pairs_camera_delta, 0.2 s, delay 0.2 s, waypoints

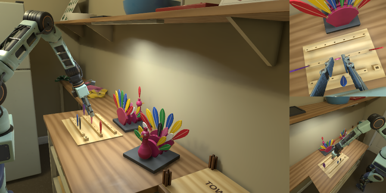R -328 95 1388, 26 87 43, 51 25 -82, 33. Base. Camera 1436, 3 -96 -27

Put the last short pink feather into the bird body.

position x=+0 y=+4 z=+1 rotation rx=+0.1 ry=-0.1 rz=+0.0 grip=-33 | base forward=+0 left=+0 turn_left=+0.0
